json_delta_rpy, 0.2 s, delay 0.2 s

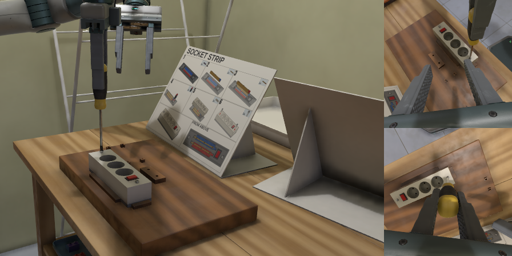R 515 -42 248, 0 0 -100, 42 91 0, 29. L 613 18 263, -26 -61 -75, -92 39 0, 56. Base. Camera 276 -952 463, 44 84 -32, 89 -45 5

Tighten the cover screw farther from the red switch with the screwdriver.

{"right": {"position": {"x": 0.5, "y": 0.3, "z": 3.9}, "rotation": {"roll": 0.3, "pitch": -0.1, "yaw": 7.1}, "grip": 0.15}, "left": {"position": {"x": 0.1, "y": 0.4, "z": -0.1}}}
